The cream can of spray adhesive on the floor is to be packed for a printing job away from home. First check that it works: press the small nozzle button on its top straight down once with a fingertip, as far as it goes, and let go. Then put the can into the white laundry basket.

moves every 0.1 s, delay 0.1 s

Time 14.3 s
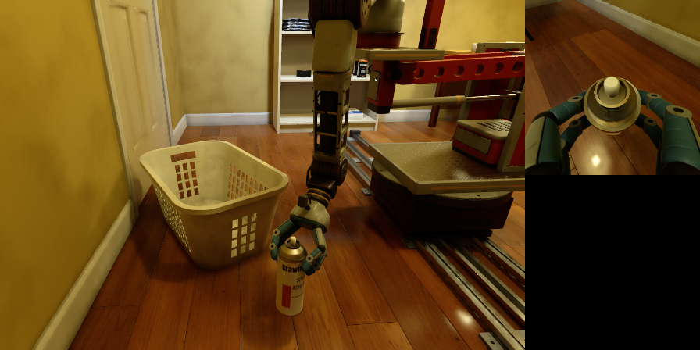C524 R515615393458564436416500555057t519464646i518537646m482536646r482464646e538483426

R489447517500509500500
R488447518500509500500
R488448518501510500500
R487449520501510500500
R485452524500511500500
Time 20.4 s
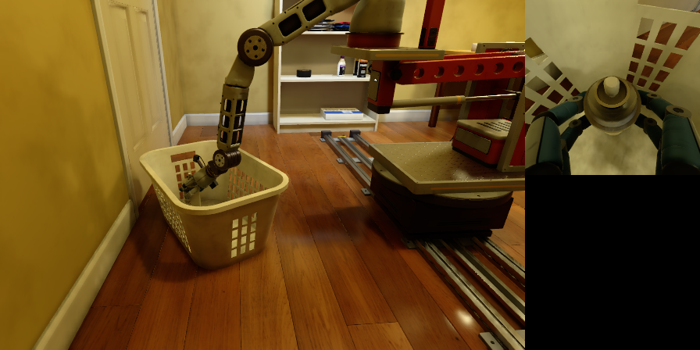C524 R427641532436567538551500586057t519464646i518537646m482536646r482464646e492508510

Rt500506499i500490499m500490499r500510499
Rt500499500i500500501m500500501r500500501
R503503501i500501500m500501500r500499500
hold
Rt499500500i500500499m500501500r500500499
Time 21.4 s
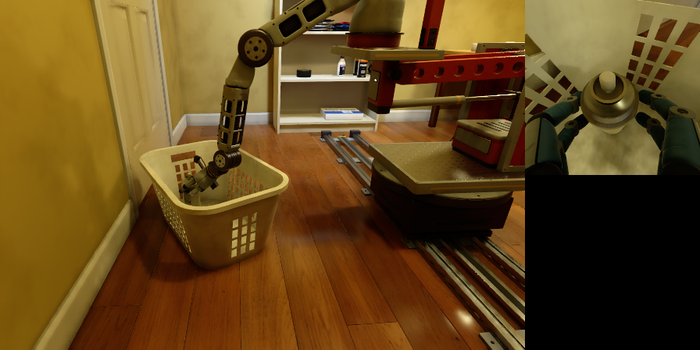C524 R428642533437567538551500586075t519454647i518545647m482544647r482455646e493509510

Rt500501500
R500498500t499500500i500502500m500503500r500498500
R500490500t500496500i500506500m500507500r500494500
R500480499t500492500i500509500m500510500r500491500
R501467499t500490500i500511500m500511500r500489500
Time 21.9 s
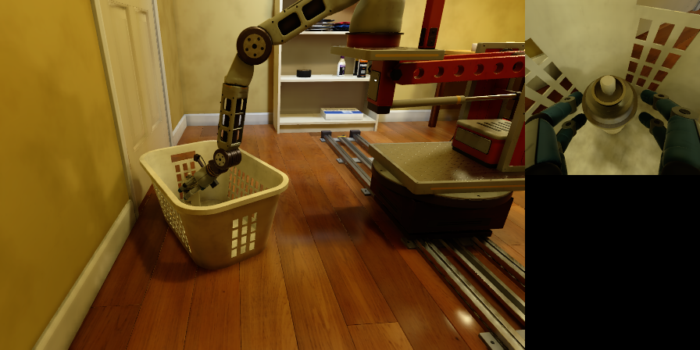C524 R427639533436567538551500586084t518450647i518550647m482550647r482451646e492507510

R501457499t500488500i500511500m500511500r500489500
R501449499t500489500i500511500m500511500r500488500
R502447499t500489500i500511500m500511500r500488500
R503446498t500489500i500511500m500511500r500489500
R504446498t500493500i500509500m500509500r500492500
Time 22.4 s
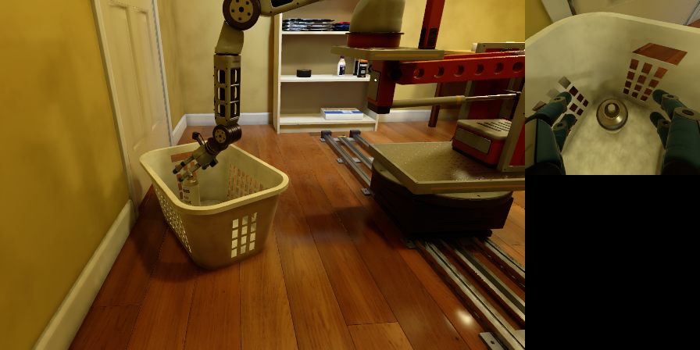C524 R428616532436567537551500586119t518432647i518567647m482567647r482432647e483483509

R504445498t500496500
R505446498m500501500
R505449497
R504454497
R502463498
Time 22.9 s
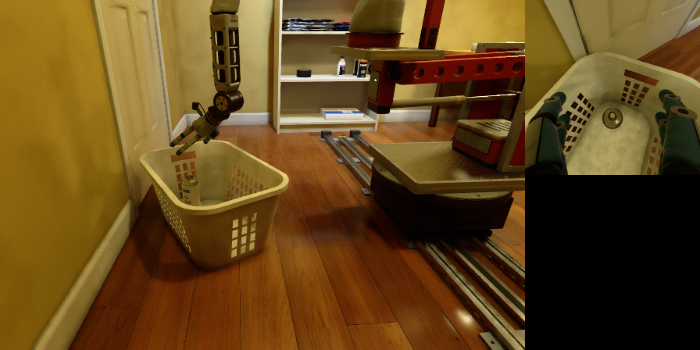C524 R431588530436567537551500586126t518426647i518574647m482574647r482426647e480455507

R502474499
R501487499
hold
hold
hold
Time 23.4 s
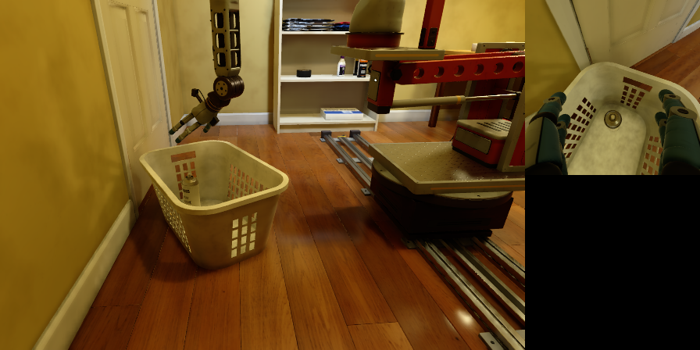C524 R432579530436567538551500586126t518426647i518574647m482574647r482426647e481443507

R500500500
hold
hold
hold
hold
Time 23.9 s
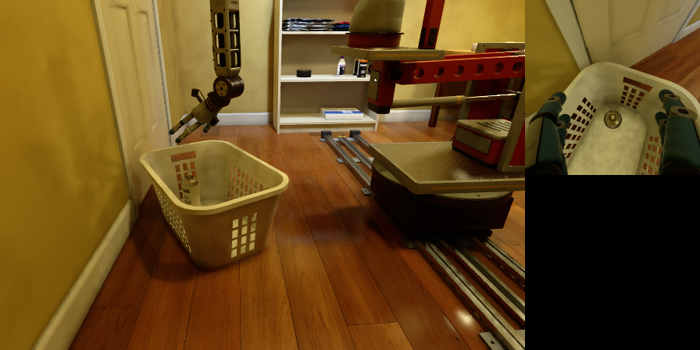C524 R432579530437567538551500586126t518426647i518574647m482574647r482426647e481443506

hold
hold
hold
hold
hold
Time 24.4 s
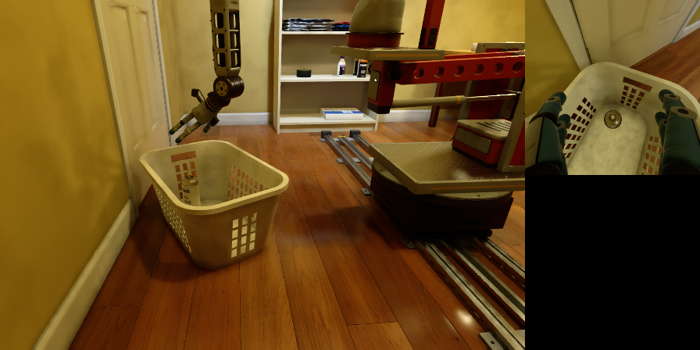C524 R432579530436567538551500586126t518426647i518574647m482574647r482426647e481443506

done
